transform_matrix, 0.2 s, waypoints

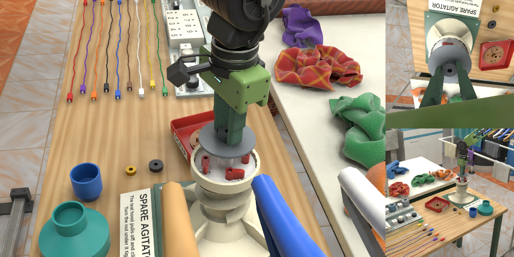R 840 -120 225, 0 0 -100, 13 99 0, 27. Camera 480 -495 665, 47 61 -64, 79 -61 1
matrix: -0.991 0.133 -0.002 0.840 0.133 0.991 0.003 -0.120 0.003 0.002 -1.000 0.225; gripper: 0.027

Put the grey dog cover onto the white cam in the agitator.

matrix: -0.991 0.133 -0.001 0.840 0.133 0.991 0.003 -0.119 0.002 0.002 -1.000 0.210; gripper: 0.023
